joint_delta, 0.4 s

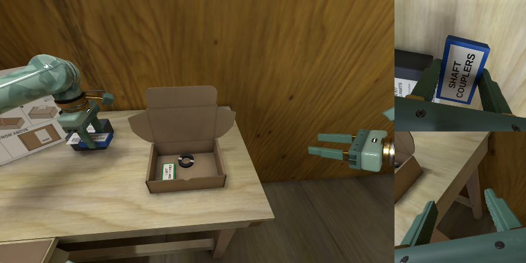R joints 99 69 -103 105 140 -32 -45, 547 -225 149, 45 74 -50, 85 -52 0, 66. L joints 71 81 -58 110 128 -118 -4, 411 437 120, 1 0 -100, -95 -31 -1, 49. Torso joints 317. Base. Head 16 42. Camera 154 23 479, 71 20 -68, 28 -96 0

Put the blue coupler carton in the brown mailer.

R499500501500502499498500 L531407493444505441515497 B498493543
